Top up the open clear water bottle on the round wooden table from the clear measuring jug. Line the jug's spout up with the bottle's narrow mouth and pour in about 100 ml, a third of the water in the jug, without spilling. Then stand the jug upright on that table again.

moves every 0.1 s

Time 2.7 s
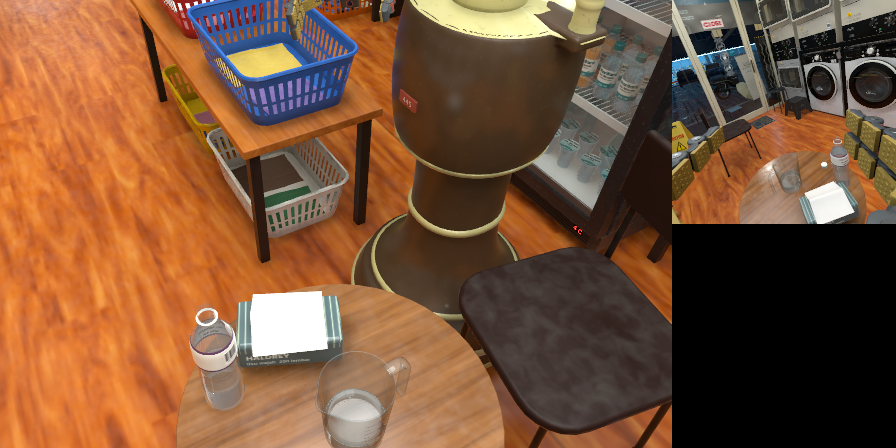C545 R503606465489508401403519513132e519496534

R501499500
R501501499501500500500
R502504496502499500500
R503510490505498500500
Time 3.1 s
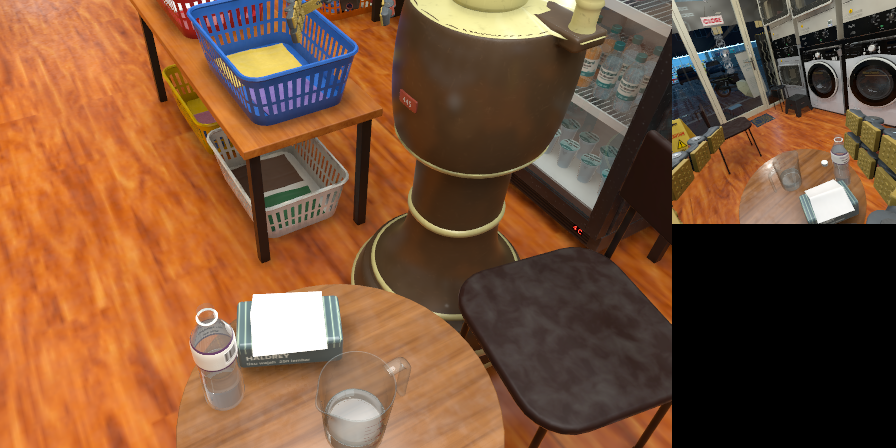C545 R503607464490510401403519512132e519496533

R505516484507497500500
R507524478510495500500
R507531472513494500500
R508536468515494500500
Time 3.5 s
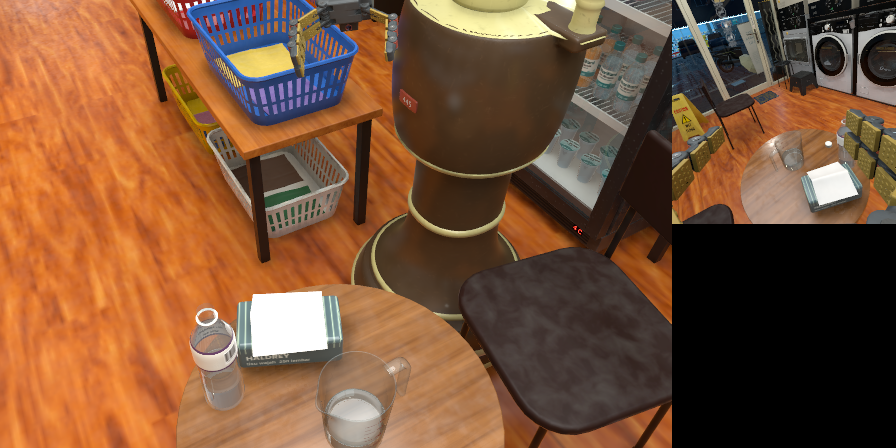C545 R505619454497526403402518507132e518497525

R509539466516494501495
R510540465517493502500
R510540465516493502483
R510540465515493502500
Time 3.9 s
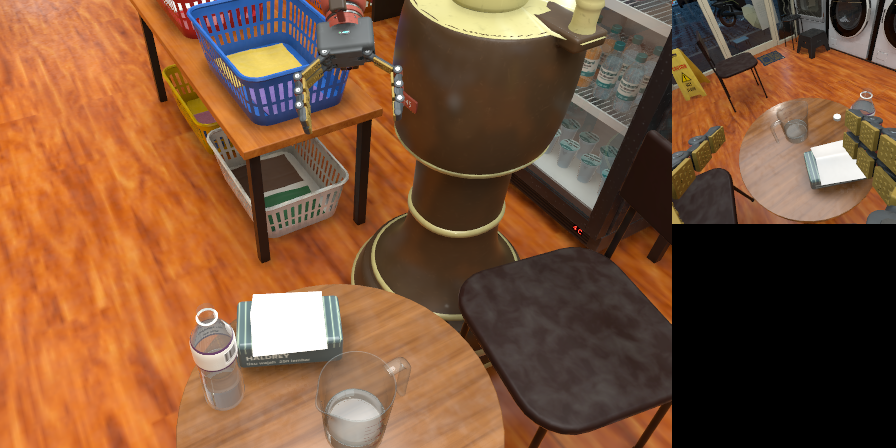C545 R509637438506546412401515501128e518500508

R509541466515493503466
R509541466514493504500
R509541466513492504460
R509541466511492504465
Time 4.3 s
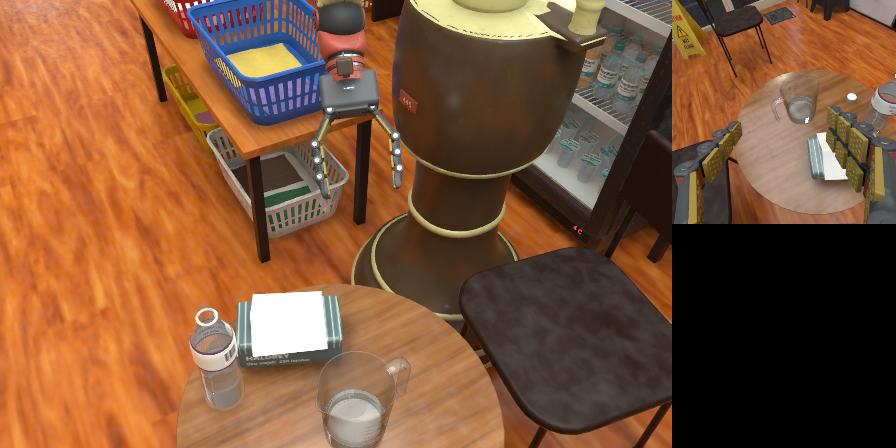C545 R513655423514563423401511491095e519507491

R509541467509492504460
R510541468508491505460
R509541468506491505460
R509542468504490504460
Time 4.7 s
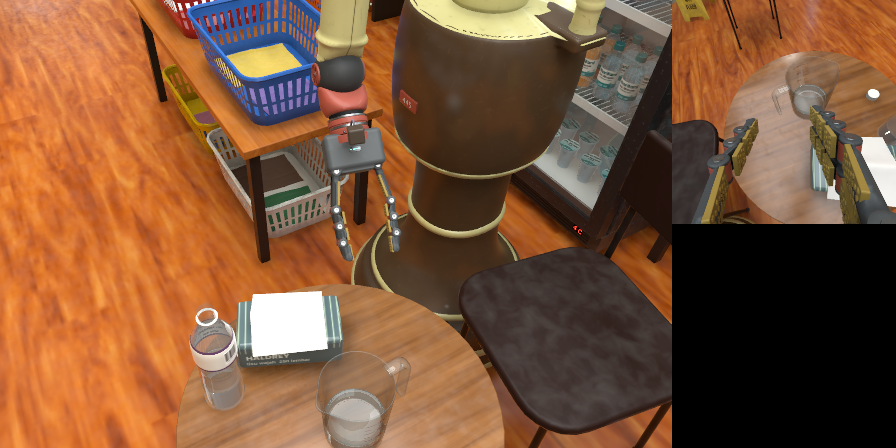C545 R516671410519571432402507480063e519520474

R510543468502489504465
R510541470500489503500
R510539473499488503500
R508536477498488502500
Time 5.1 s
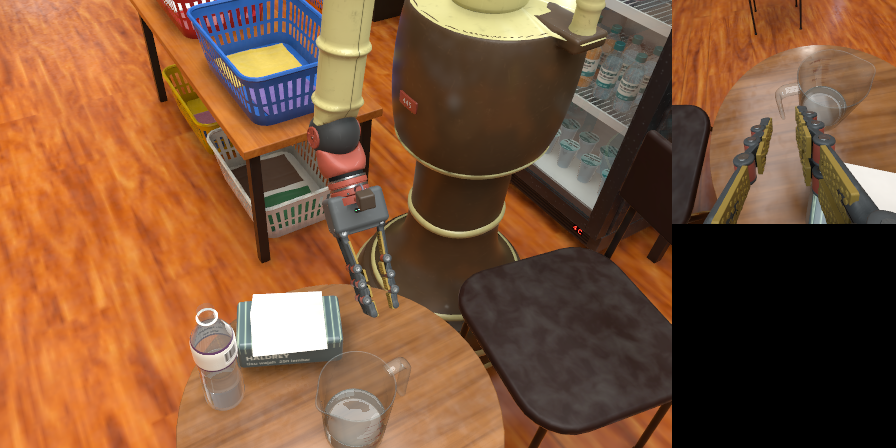C545 R520690397527573437407504464028e518537461

R508532481497488502500
R506525486497490501500
R505519491498492501500
R503512495498494501500
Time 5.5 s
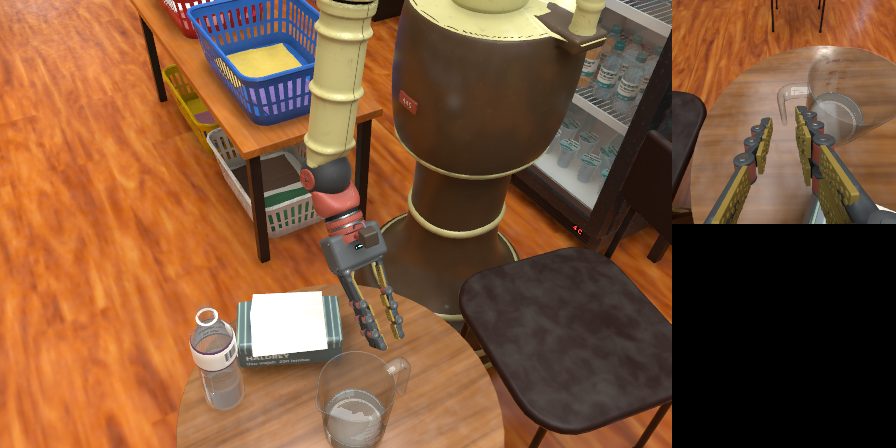C545 R523703390536571440414501449028e516551455

R503508498499495501500
R502503499
hold
R500498501
hold
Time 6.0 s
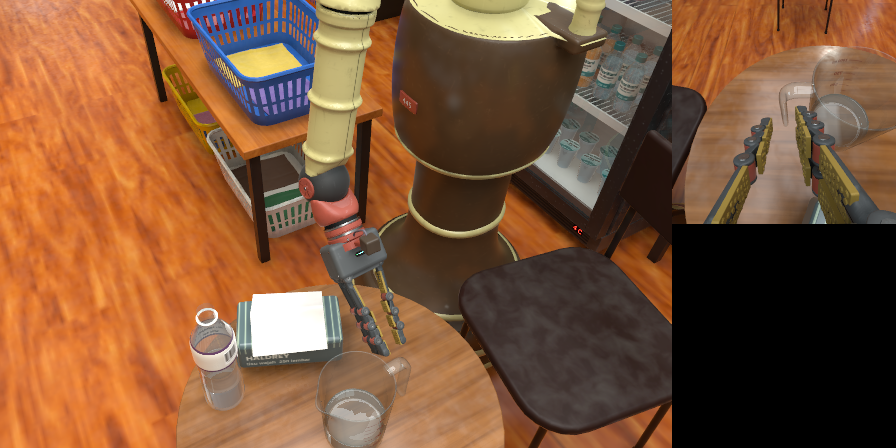C545 R524705389538571441416500446028e516554454

hold
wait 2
R501497502
R501496502
hold
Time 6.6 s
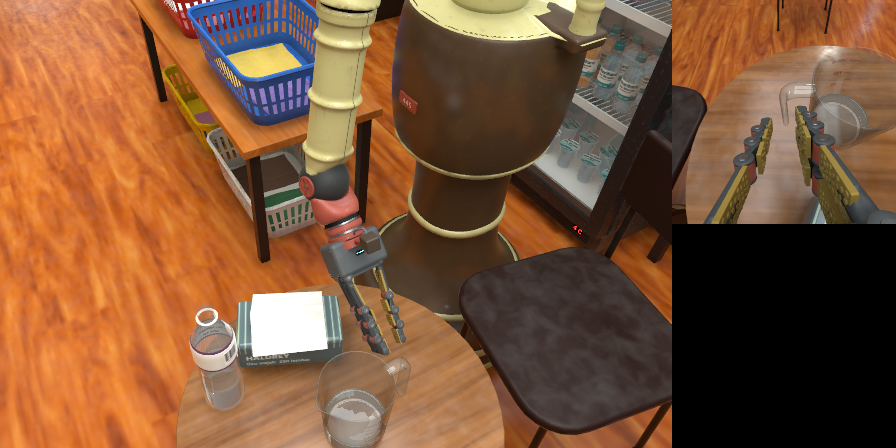C545 R524704389538571441416500446028e516554454

hold
hold
R501502499499500500500
R503507497
R506513492
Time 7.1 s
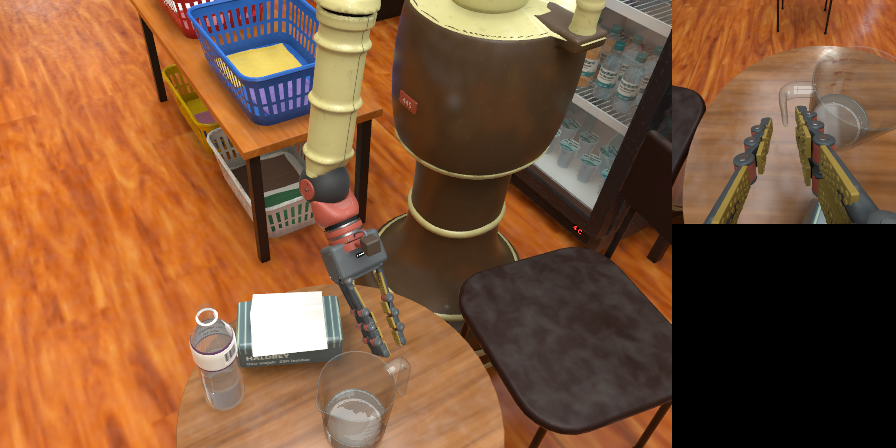C545 R524705389538571440416500446028e516556454

R509517488
R510519485
R511519484
R510517485
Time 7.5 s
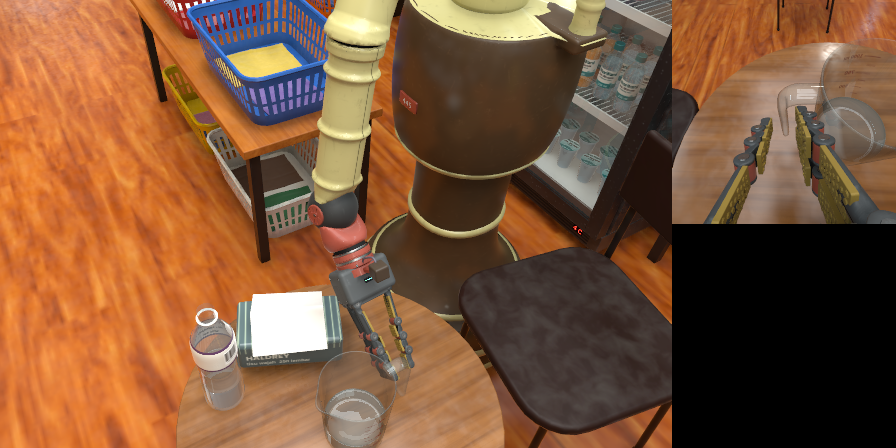C545 R528715382538571441416500446028e519565449

R509514487
R507510490
R506508493
R504505495
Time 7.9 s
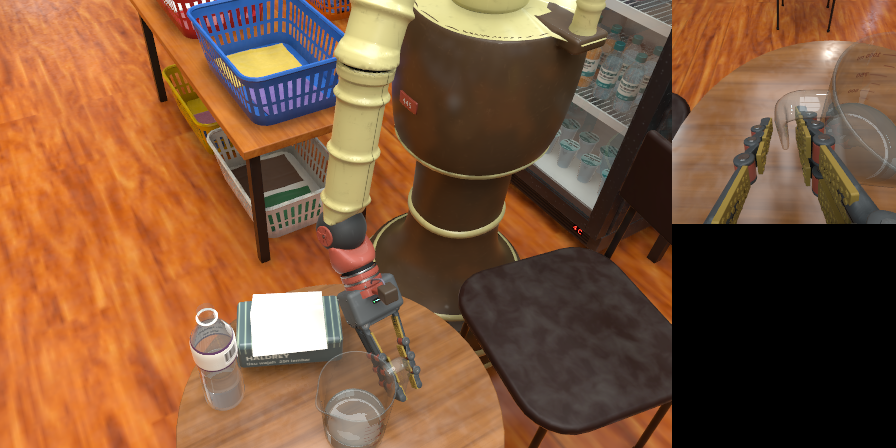C545 R531720377538571440416500446028e522571446

R503503498
R501499499
hold
R501498501500500500472
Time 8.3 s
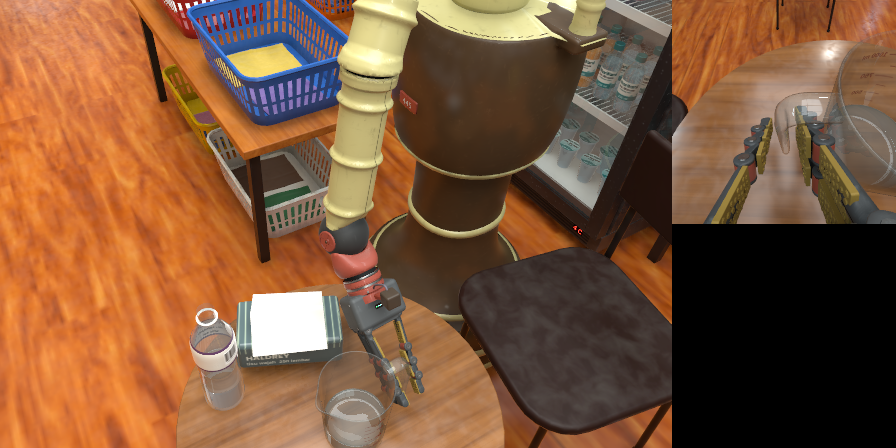C545 R532722376538571440416500446028e523572446

hold
hold
hold
hold
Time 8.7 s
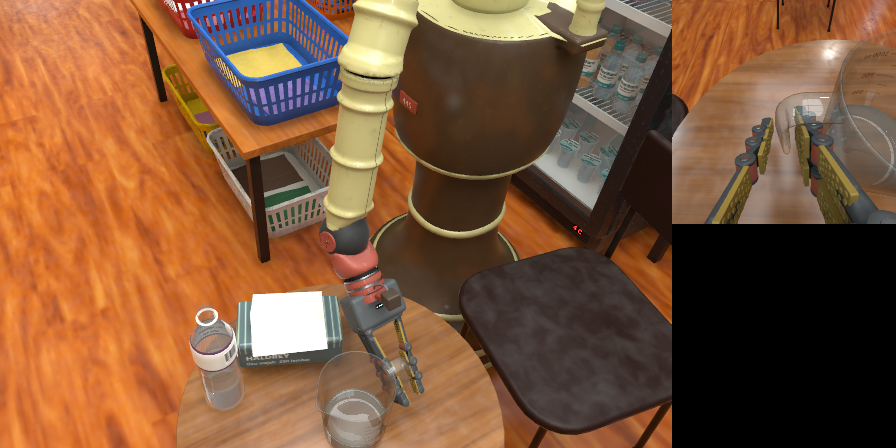C545 R532722376538571441416500446023e523572446

hold
R500498501
hold
hold
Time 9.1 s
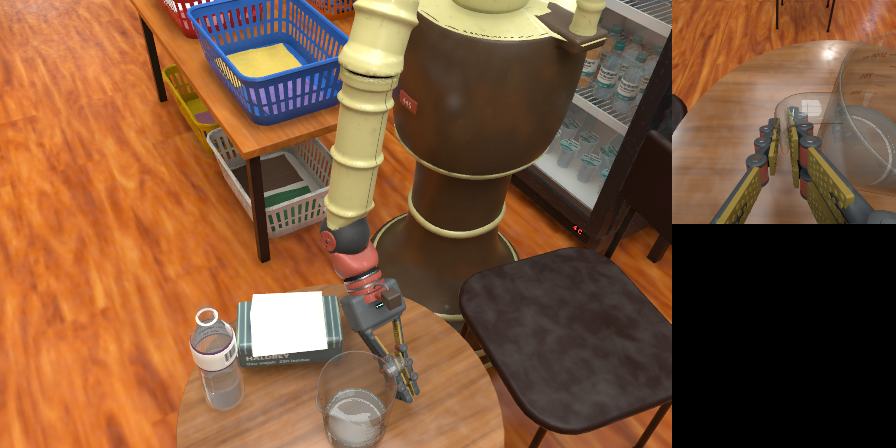C545 R532722376538571440416499446009e523572446

hold
R501498501500500499500
hold
hold
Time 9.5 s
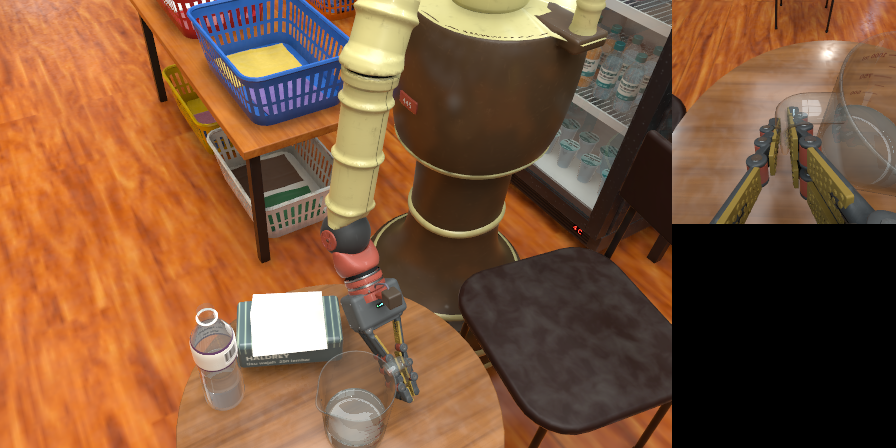C545 R532722376537571440416499446009e523572446

R501495501
R500491501
R500485502
R499478502500501499500
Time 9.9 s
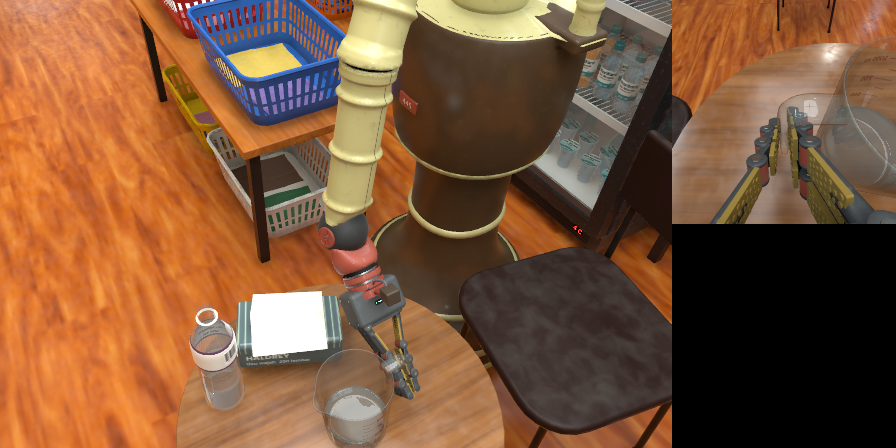C545 R532718377539571441415501447008e523570446

R497470502500501499500
R495463503500502498500
R493458504500503497500
R490453505501504495500
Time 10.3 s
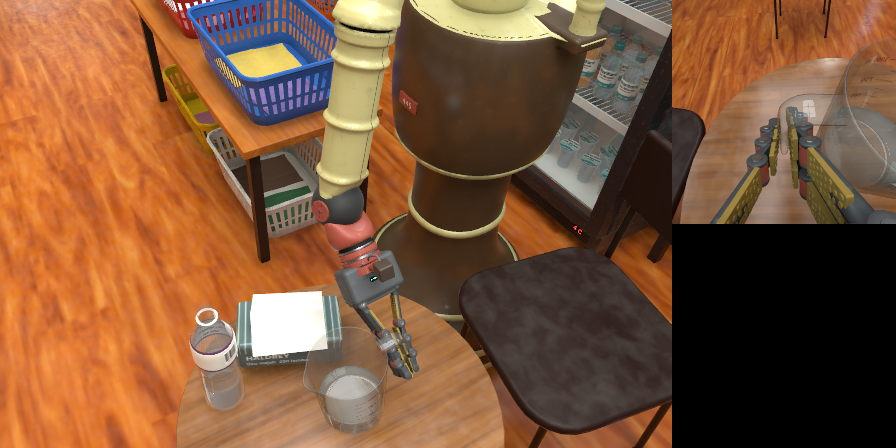C545 R530704378540569440413506450008e522557448

R487449506502505492500
R484447507503506489500
R482447507503507487500
R481448507503509487500
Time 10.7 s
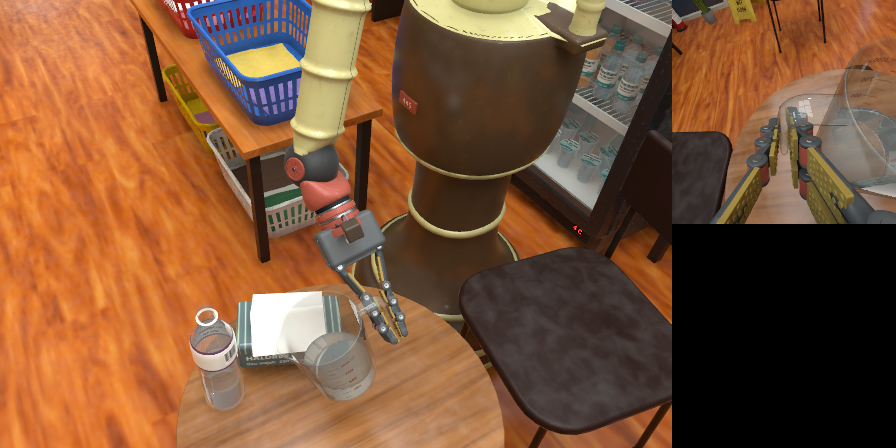C545 R523683380545565439412525460008e518542455

R480452507504509486500
R480456506504509486500
R480461505504509487500
R481466504503509487500
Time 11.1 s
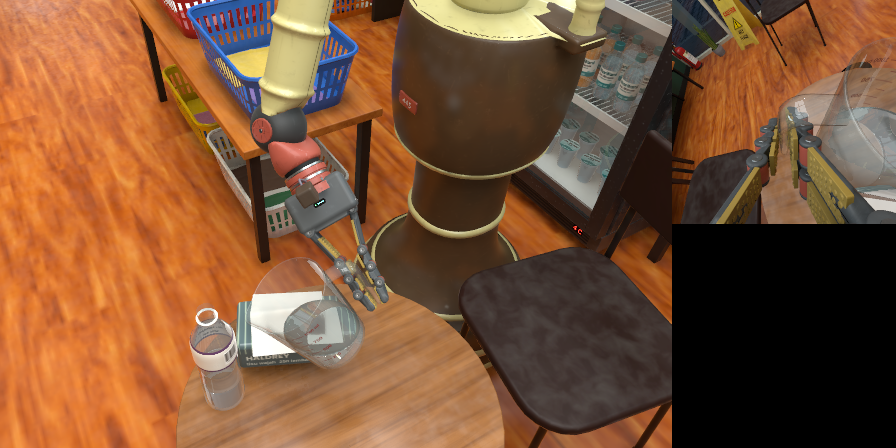C545 R515666382550559437415546475008e513531462

R483471503503508488500
R483476502503507489500
R485479501502507491500
R486483501502506492500
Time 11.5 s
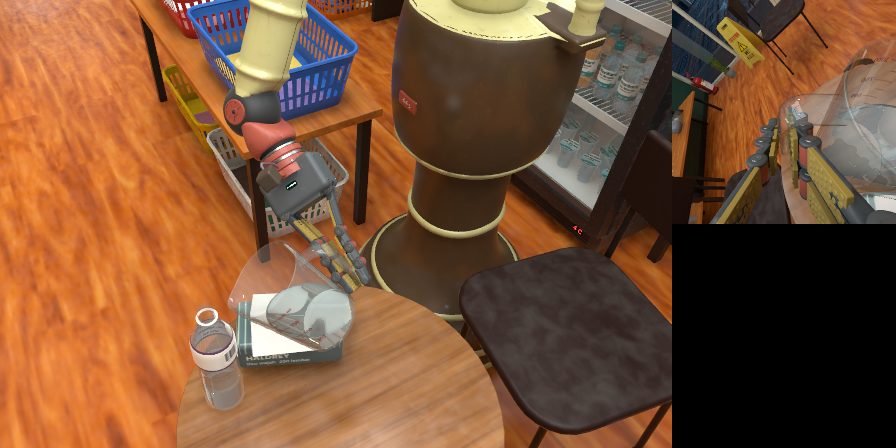C545 R508658382553554434422561486008e510529466

R488486501502505493500
R489489500502505493500
R491491500502505494500
R492492500501504496500
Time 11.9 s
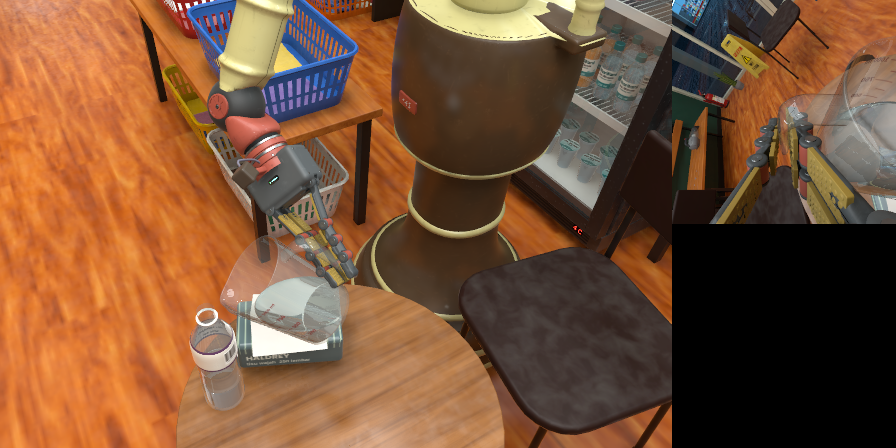C545 R503654382554550432428569494008e507529468

R493493500500503497500
R495495500500502498500
R496497500501501499500
R498497501501501500500
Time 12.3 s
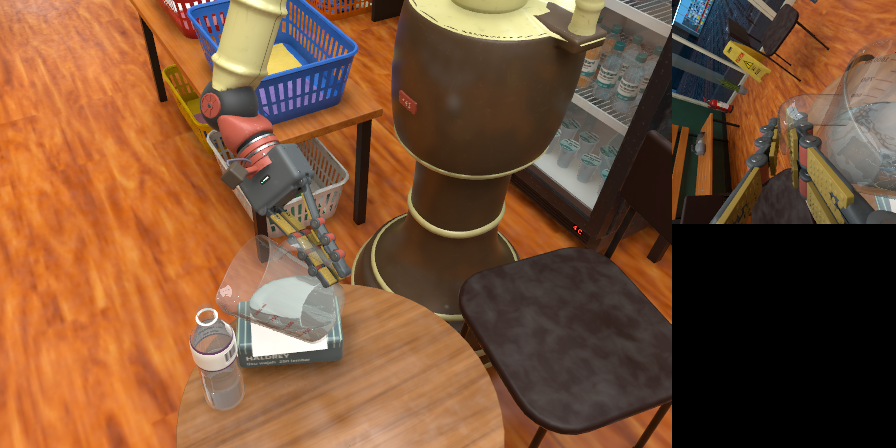C545 R501653381554549432431572497008e506530468

hold
R500497502
hold
hold
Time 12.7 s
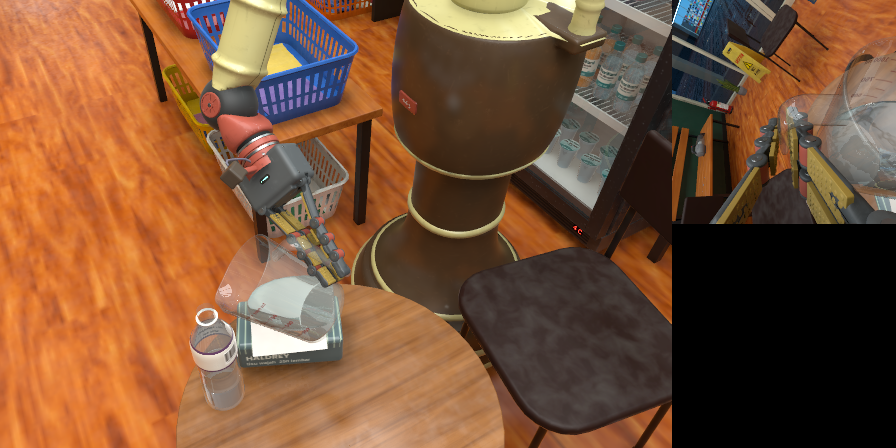C545 R501653381554549431431572497008e506530468

hold
hold
hold
hold
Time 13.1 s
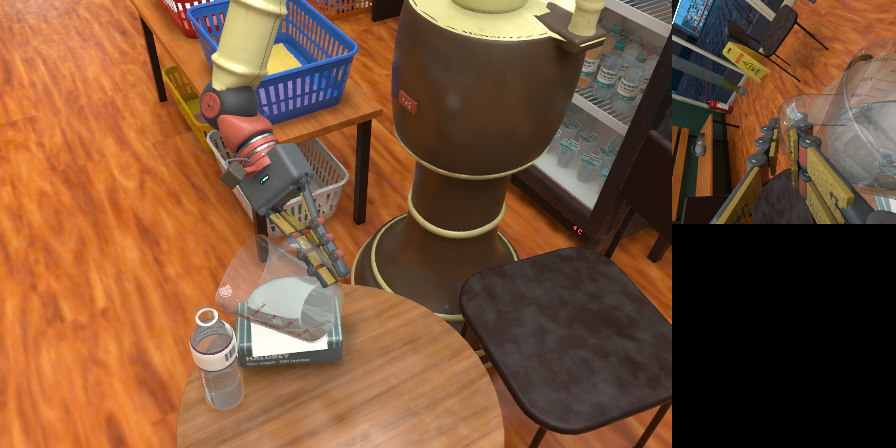C545 R501653381554549431431572497008e506530468

hold
hold
hold
R498496501500500499500
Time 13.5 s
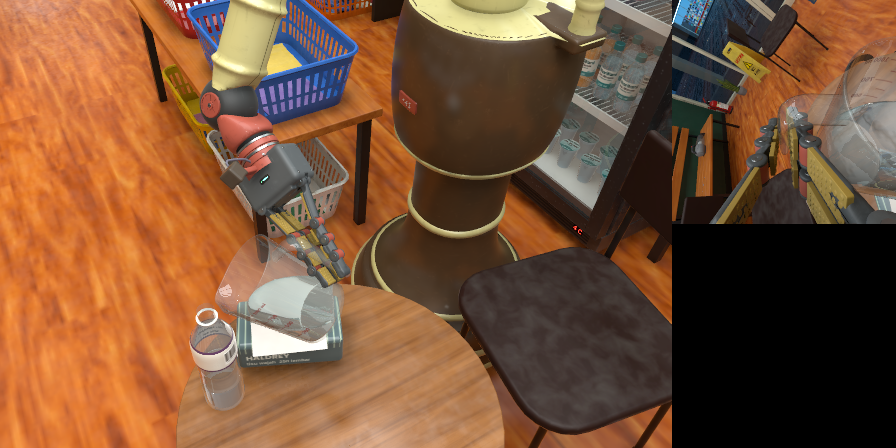C545 R501653381554549431431572497008e506530468

R495495501500500497500
R492494500500500497500
R491494500499500497500
R491494500499499496500
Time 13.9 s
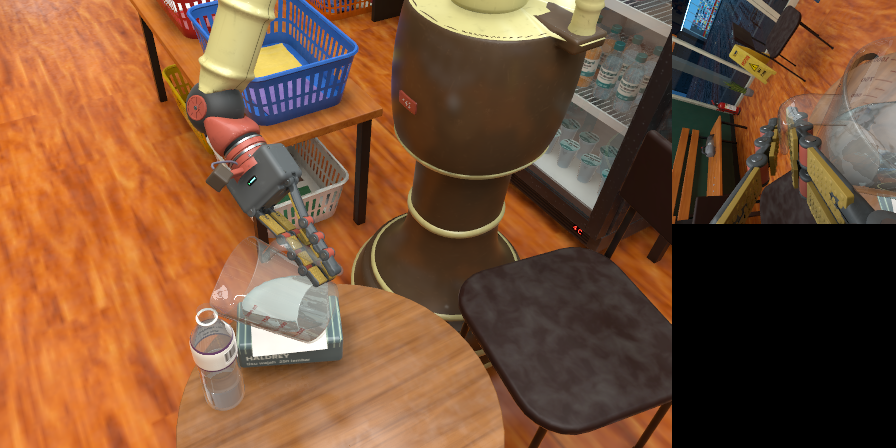C545 R498652381557545432435576497008e504532468

R492496501500499495500
R492495500500500495500
R494494501499500495500
R495492501499500496500
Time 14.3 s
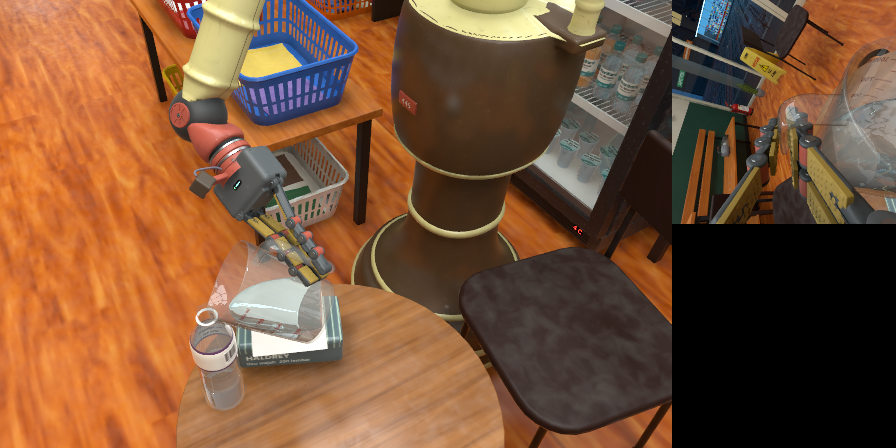C545 R495651380561540432442582496008e500537468

R496492501500500496500
R496492501500501496500
R498492502500501496500
R498493502500500497500
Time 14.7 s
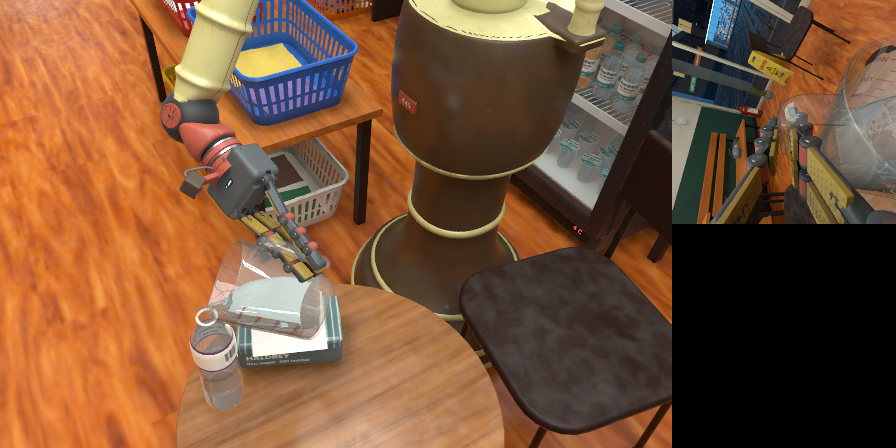C545 R493649380563536432448585497008e499539469

R499493501500500498500
R500495501500500499500
R500496501
R500496501499500500500
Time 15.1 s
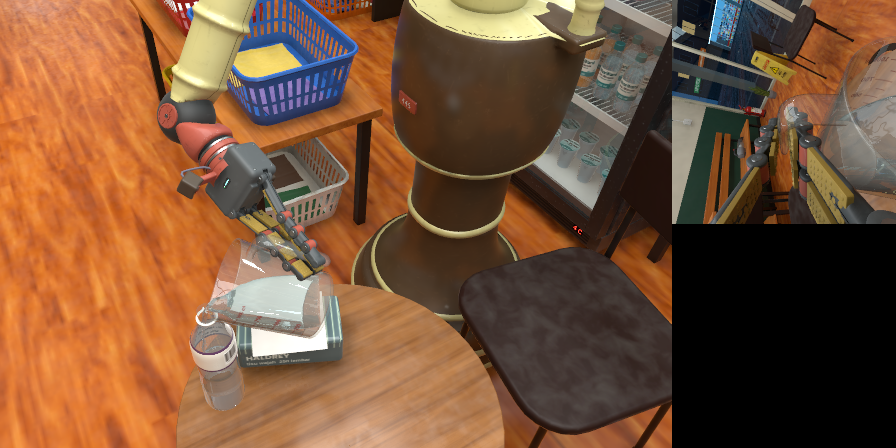C545 R493648380564535432450586497008e498539469

hold
R500497502500500500500
R500496502
R500496502500500500500
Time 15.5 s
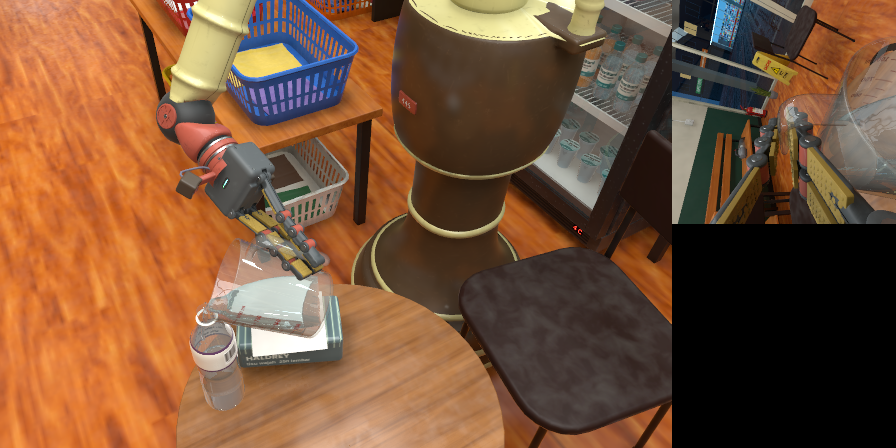C545 R493648380564534432450587497008e498539469

hold
R500497501500500499500
R499496501
hold
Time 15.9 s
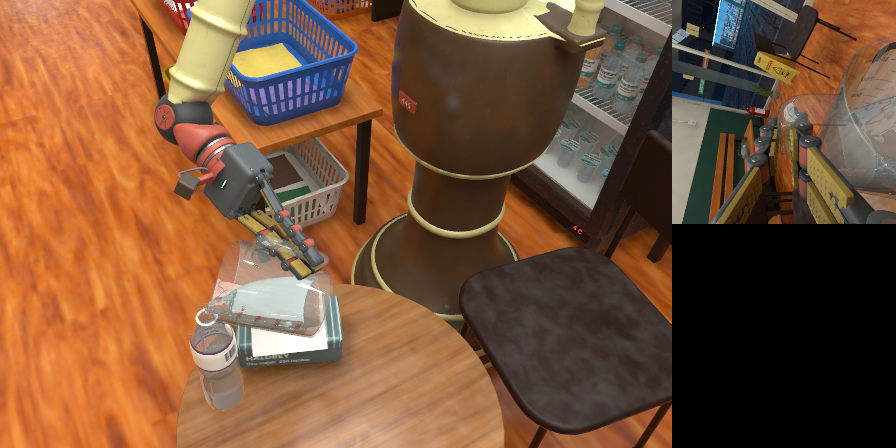C545 R492647380565533432452588497008e498540469

hold
hold
R500496502500500500500
hold
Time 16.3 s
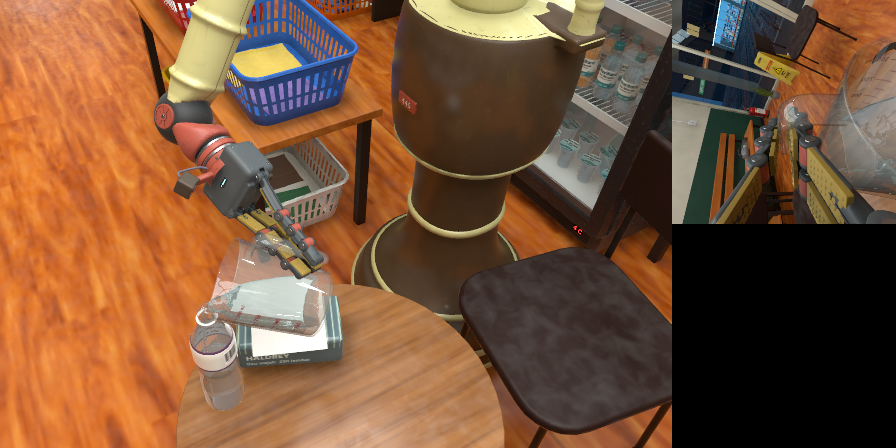C545 R492647380565533432452588497008e498540469

R499496501500500500500
hold
R500497502500500500500
R500497502
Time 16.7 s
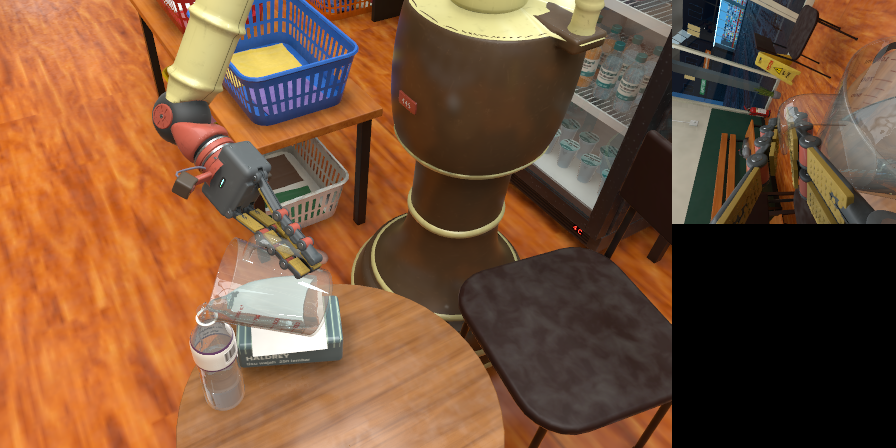C545 R492647380565533432453588497008e498540469

R500497502500500499500
R500496501
hold
R500496501
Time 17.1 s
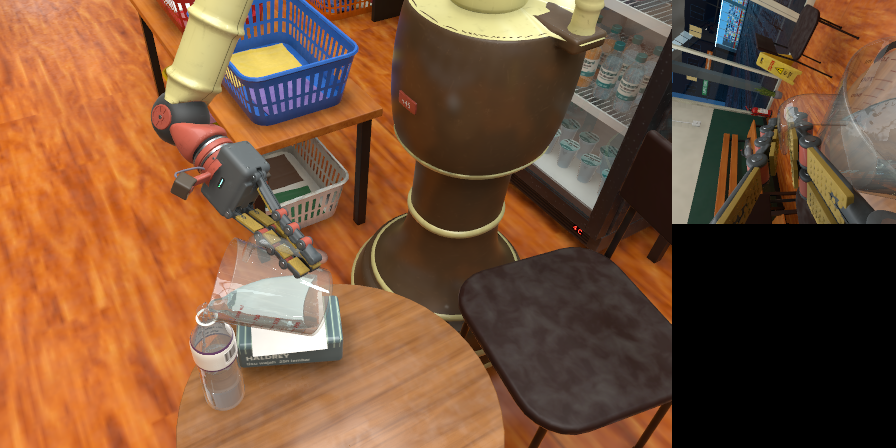C545 R492646380566532432454589497008e497540469

hold
R499496502500500500500
hold
hold
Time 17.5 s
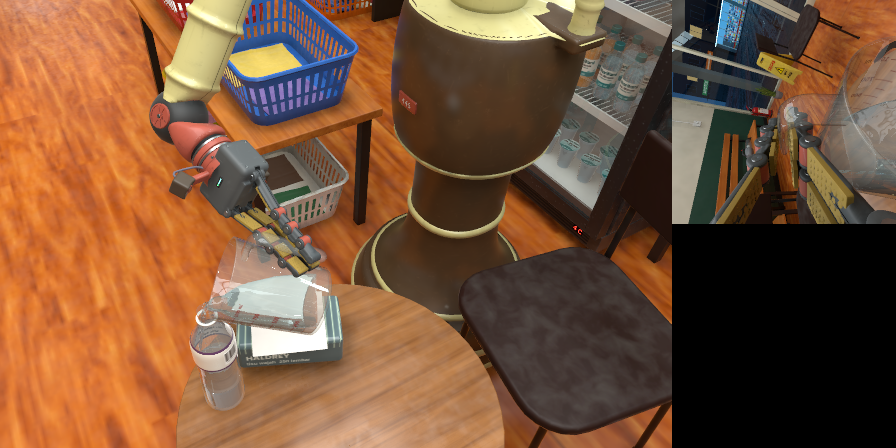C545 R491646380566532432454589497008e497540469

R500497501499500499500
hold
R500497502
R500496502
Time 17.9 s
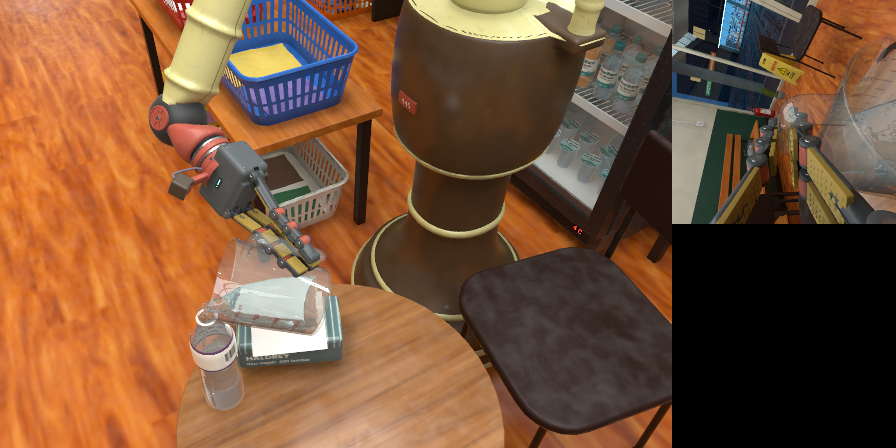C545 R491646380566531432455589497008e497541469

R500496502500500500500
hold
R499497501
R500497501500500500500
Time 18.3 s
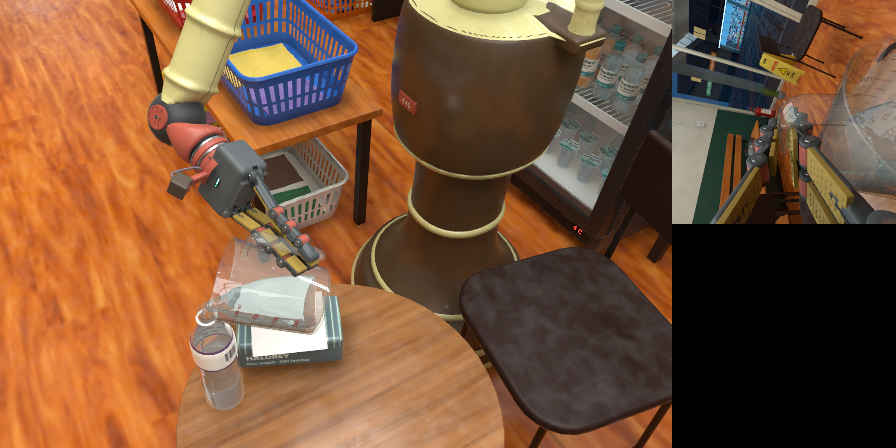C545 R491645380567530432456590497008e497541469

R500497502
hold
hold
hold
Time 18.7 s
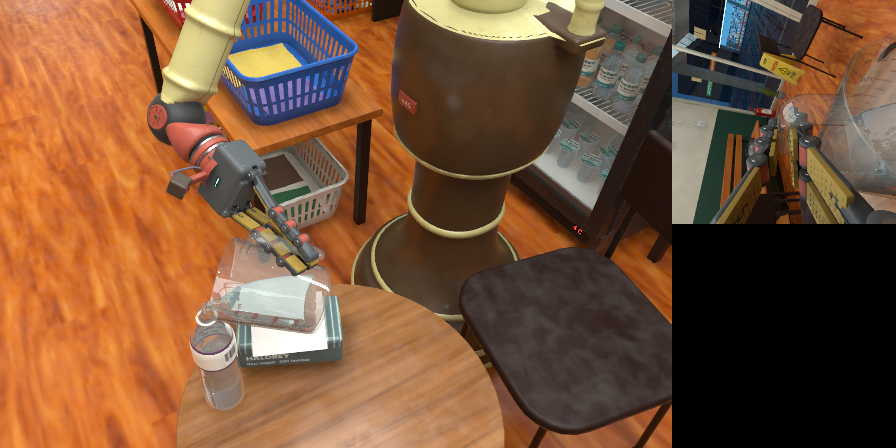C545 R491645380567530432456590497008e497541469

R502499501500500502500
R503502501500500504500
R505505502500500506500
R506507502500500508500
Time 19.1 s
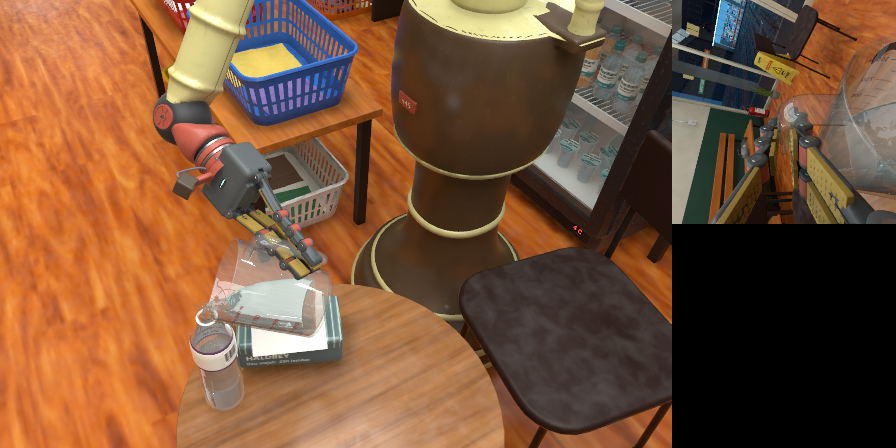C545 R492647380565533432452588497008e498540469

R509508502500500511500
R511510501500500513500
R513512501499500515500
R513512502499499515500
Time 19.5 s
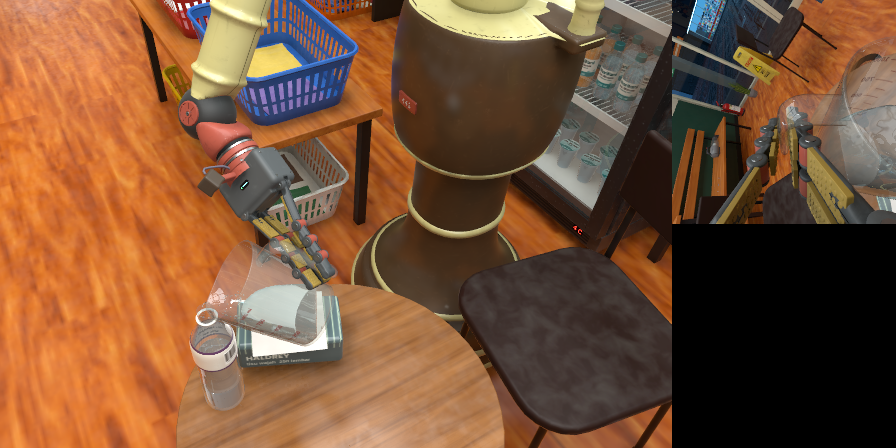C545 R497654380557545431435576496008e502535468

R515507504499497513500
R518502505498495511500
R521502504497494512500
R524507503496492513500
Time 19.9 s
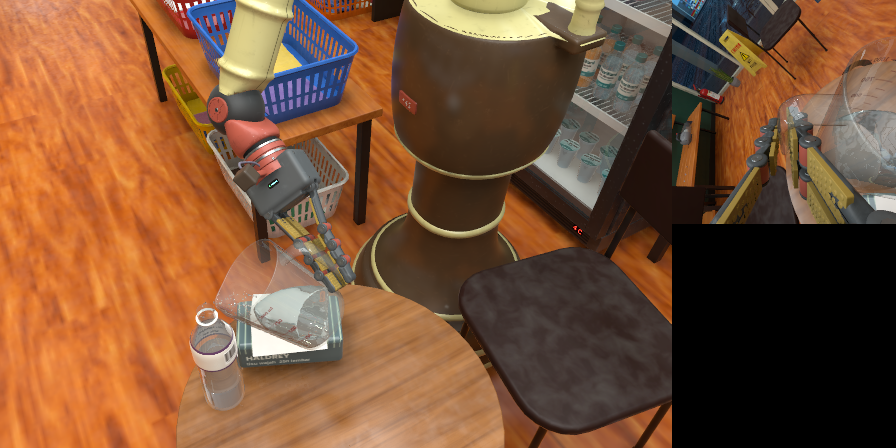C545 R504656381553552433423563488008e507530467

R526513501496491515500
R527518501496491516500
R527522499495491516500
R526525499495491516500
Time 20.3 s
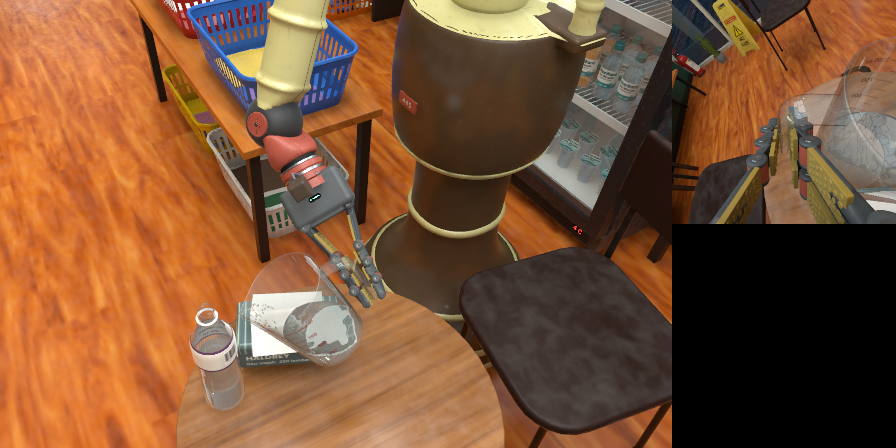C545 R516666381549559436414543473008e513530463

R524529498495491516500
R523532498495491516500
R521537497496491516500
R519540497496491515500
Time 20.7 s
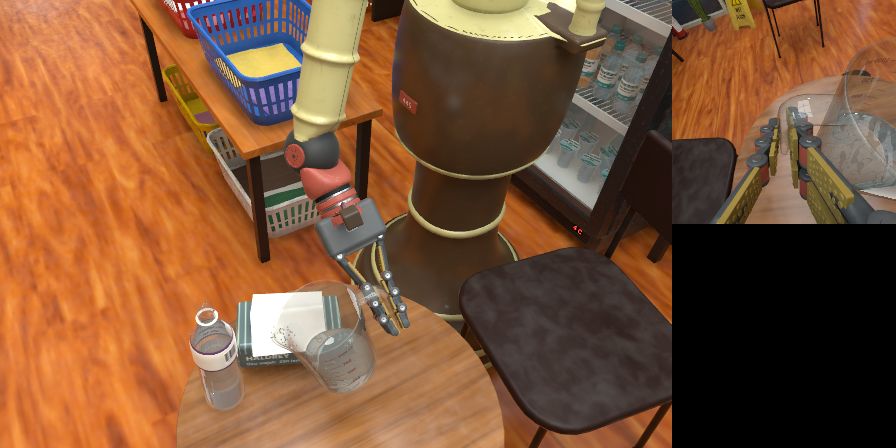C545 R525681379544566438411521459008e519537457

R516541496496492514500
R513540497496494513500
R510537498496495511500
R508535498497496509500
